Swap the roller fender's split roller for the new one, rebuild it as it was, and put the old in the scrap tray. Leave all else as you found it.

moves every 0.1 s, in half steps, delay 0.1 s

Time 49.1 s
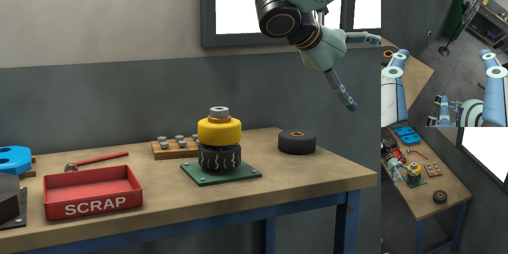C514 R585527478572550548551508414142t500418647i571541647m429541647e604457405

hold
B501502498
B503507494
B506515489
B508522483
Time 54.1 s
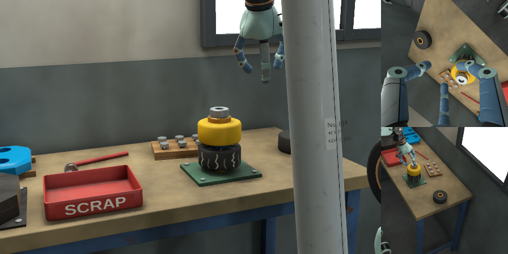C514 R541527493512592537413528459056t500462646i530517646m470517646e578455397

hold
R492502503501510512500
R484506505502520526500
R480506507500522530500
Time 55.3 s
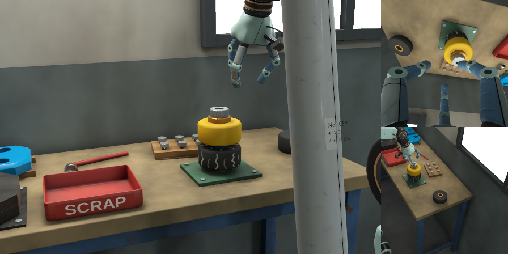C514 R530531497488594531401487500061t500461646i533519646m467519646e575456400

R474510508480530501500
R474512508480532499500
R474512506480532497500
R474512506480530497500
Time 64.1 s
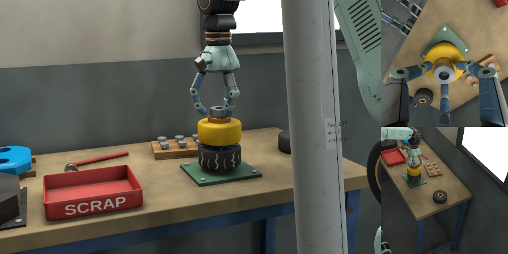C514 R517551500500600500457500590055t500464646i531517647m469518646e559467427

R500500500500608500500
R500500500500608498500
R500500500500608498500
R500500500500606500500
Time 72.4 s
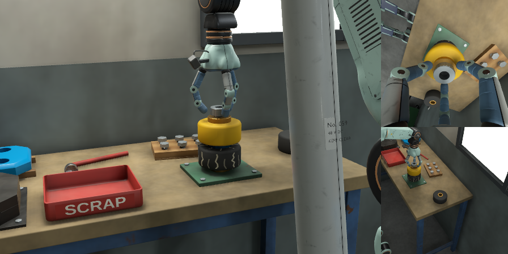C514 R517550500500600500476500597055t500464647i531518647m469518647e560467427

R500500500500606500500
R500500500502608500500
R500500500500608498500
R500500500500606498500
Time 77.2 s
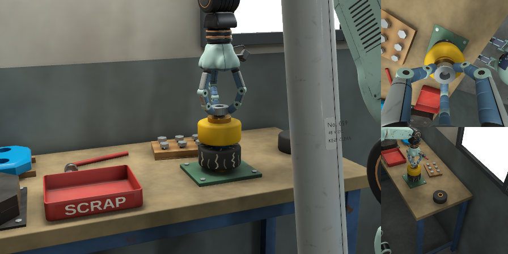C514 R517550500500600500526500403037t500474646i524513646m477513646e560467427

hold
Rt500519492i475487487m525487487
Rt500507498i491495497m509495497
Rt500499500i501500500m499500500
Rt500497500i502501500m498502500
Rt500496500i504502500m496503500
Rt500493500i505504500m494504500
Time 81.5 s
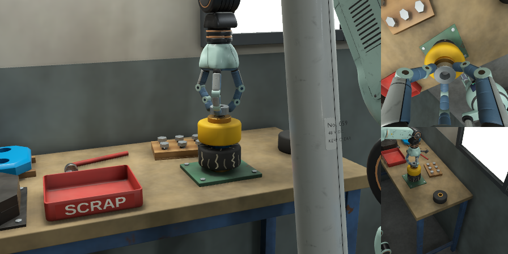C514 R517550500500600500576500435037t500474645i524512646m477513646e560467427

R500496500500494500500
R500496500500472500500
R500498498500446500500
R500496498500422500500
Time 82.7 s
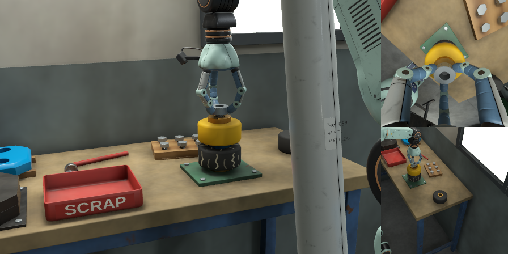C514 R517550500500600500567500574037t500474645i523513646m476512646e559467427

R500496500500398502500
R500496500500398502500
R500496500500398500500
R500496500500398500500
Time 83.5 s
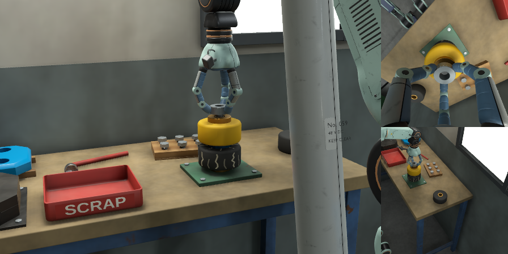C514 R517550500500600500427500568037t500474645i523512646m476512645e560467427

R498496500500398502500
R498496500498396502500
R498498500498398500500
R498498500500396500500
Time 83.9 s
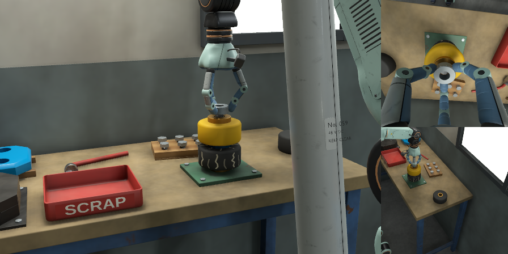C514 R517550500500600500400500498037t500474645i523512646m476512645e560467427

R498496500500396502500
R498496500500398502500
R498498500500398502500
R498496498500398502500
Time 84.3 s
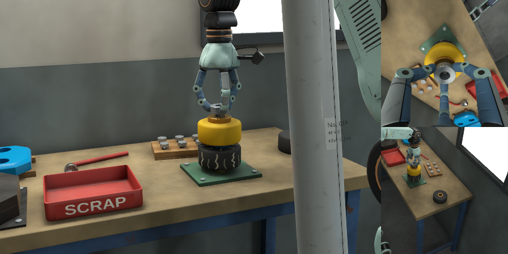C514 R517550500500600500431500428037t500474645i524512646m477513645e560467427

R498496498500396500500
R498498498500396500500
R498496498500404502500
R500496498500438502500
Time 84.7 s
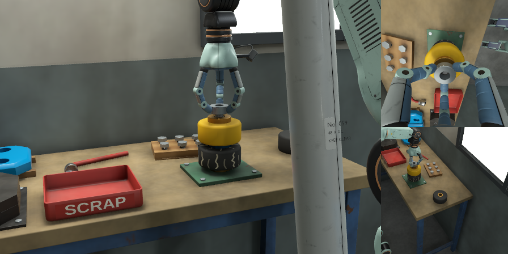C514 R517550500500600500500500400037t500474645i524512646m477513645e560467427

R500498498500478500500
hold
hold
Rt500512496i483492493m517492493
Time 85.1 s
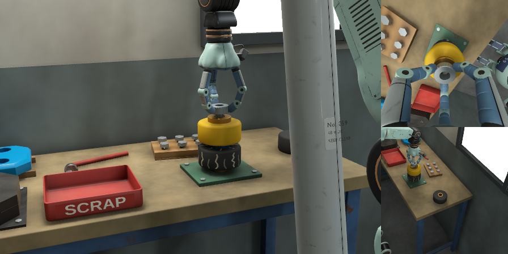C514 R517549500500600500527500404037t500474645i524512646m477513645e560467427

Rt500501500i499500500m501500500
Rt500498500i502501500m498501500
Rt500496500i503502500m497502500
Rt500494500i505504500m495503500
Rt500493500i505504500m495503500
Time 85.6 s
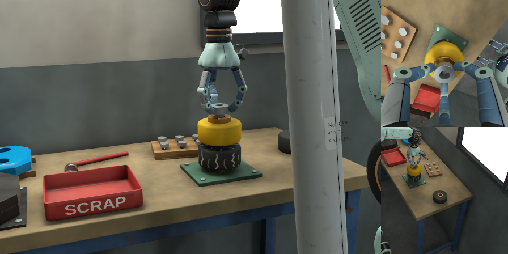C514 R517549500500600500527500404044t500470646i527514646m474514646e560467427

Rt500496500i503503500
Rm498502500
R500500500500524500500t500500501
R500500500500568500500
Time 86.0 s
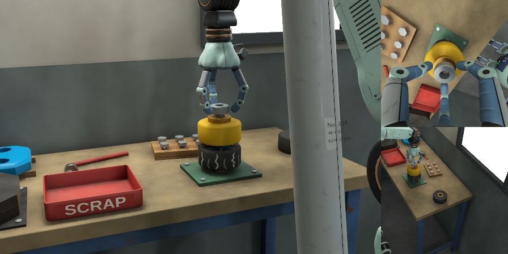C514 R517549500500600500525500403054t500465646i531517646m470517646e560467427

R500500500500598500500
R500500500500608498500
R500500500498608498500
R500500500500608500500
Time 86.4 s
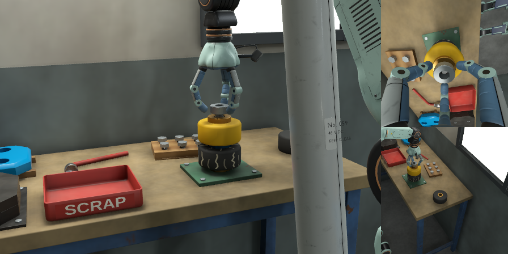C514 R517549500500600500455500411055t500465647i531517646m469518646e560467427

R500500502500610500500
R500500500500610498500
R500500500498608498500
R498500500500608500500
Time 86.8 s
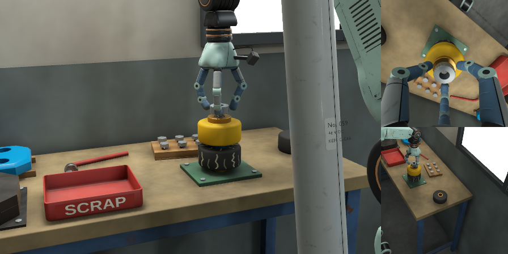C514 R517549500500600500404500473055t500465647i531517646m469518646e560467427

R500500500500608500500
R500500500500610498500
R500500500500610498500
R500500500500608500500
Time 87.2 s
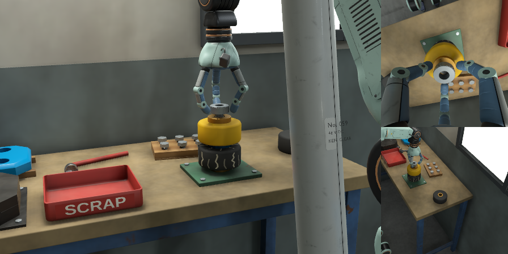C514 R517549500500600500414500551055t500465647i531517646m469518646e560467427

R500500500500610500500
R500500500500610498500
R500500500500608498500
R500500500500608500500
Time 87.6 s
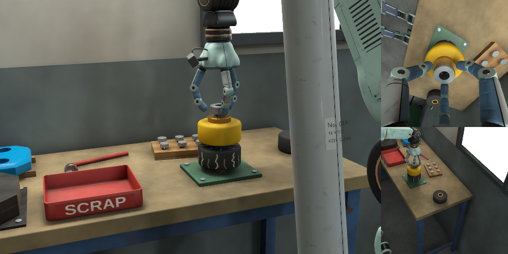C514 R517549500500600500480500598055t500465647i531517646m469518646e559467427

R500500500500610500500
R500500500500608500500
R500500500500608500500
R500500500500608500500
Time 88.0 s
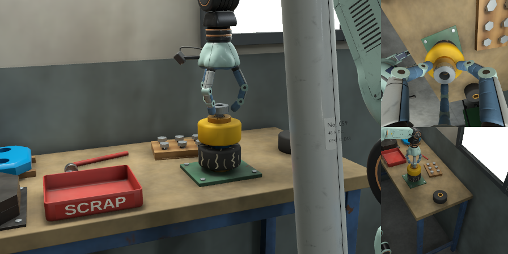C514 R517549500500600500558500581055t500465647i531517646m469518646e560467427

R500500500500610498500
R500500500500608498500
R500500500500608500500
R500498500500608500500
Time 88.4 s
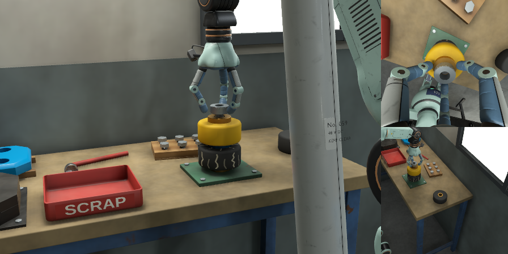C514 R517549500500600500599500514055t500465647i531517646m469518646e559467427

R500498500500610498500t500512500i490494500m509494501
R500500500500608498500
R500502500500586500500t500506500i494497500m509495500
R500500500500542500500t500502499i498500499m502499499
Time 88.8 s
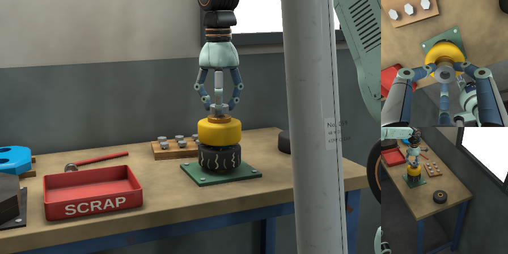C514 R517549500500600500579500438040t500473647i526514647m475514647e560467427

Rt500511495i486493494m513493494
Rt500520491i476487488m522487488
R500500500500500500500t500521491i474486487m524486487
R502500498500486500500t500525488i469483482m529483482
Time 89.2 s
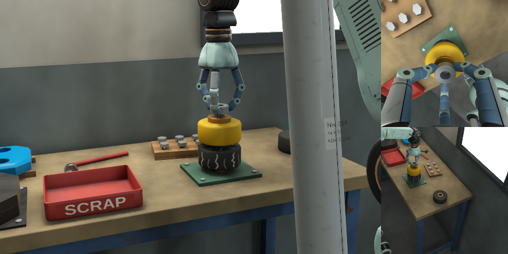C514 R517549500500600500572500431038t500475646i525513646m477513646e560467427

R502498498500460500500t500527486i466482479m532481479
R500498498500432500500t500524488i470483482m530484482
R500498498500410502500t500527487i468482480m533483480
R500498498500398502500
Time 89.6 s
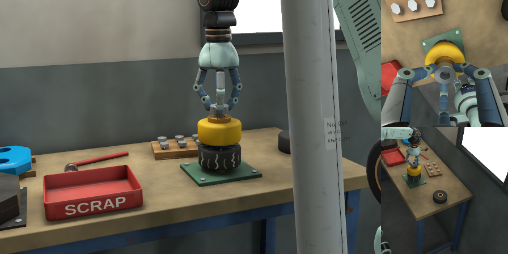C514 R517549500500600500592500461037t500475646i524513646m476512646e560467427

R502498500500394500500i468481480
R502498500500394500500
R502498500500394502500
R502498500500396502500
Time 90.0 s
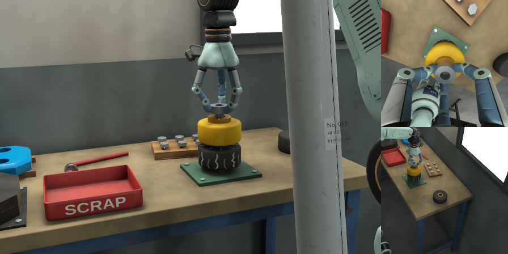C514 R517549500500600500592500539037t500475646i523513646m476512646e560467427

R500498500500394500500
R500498502500394500500m534484480
R500498502500396502500
R500498502500394502500
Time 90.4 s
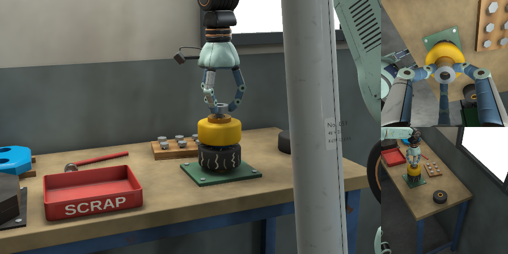C514 R517549500500600500538500593037t500475646i523513646m476512646e560467427

R500498502500392502500
R500498502500394500500
R498498502500396500500
R498498502500396502500
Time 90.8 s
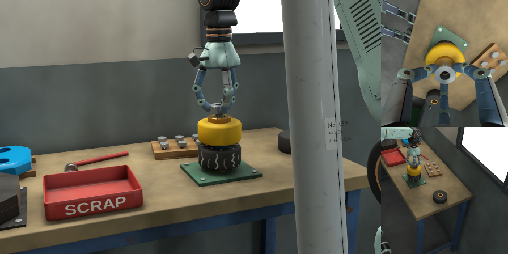C514 R517549500500600500459500591037t500475646i524513646m476513646e560467427

R498498502500396502500
R498498502500396502500
R496498502500394502500
R496498500500394500500
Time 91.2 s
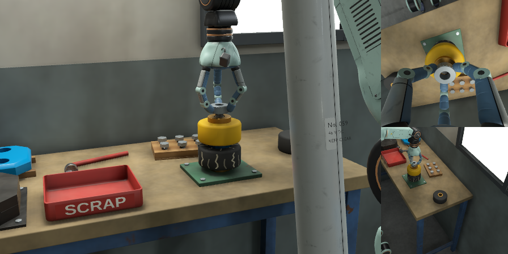C514 R517549500500600500406500535037t500475646i524513646m476512646e560467427

R496496500500396500500
R496496500500396502500
R498494500500394502500
R498494498500394502500
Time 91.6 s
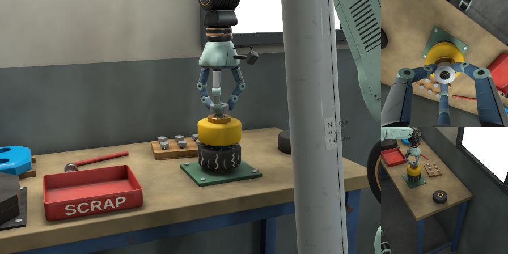C514 R517549500500600500409500458037t500475646i524513646m477513646e560467427

R496492498500394502500i468480479m534485479
R498492498500394502500
R498490498500396500500
R498490498500418500500
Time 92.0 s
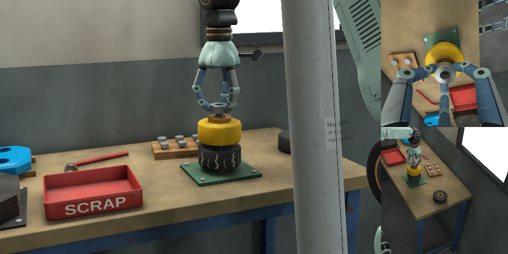C514 R517549500500600500467500406037t500475646i524512646m477513646e560467427

R500492498500460500500
Ri467482479m532483480
R500500500
hold
hold
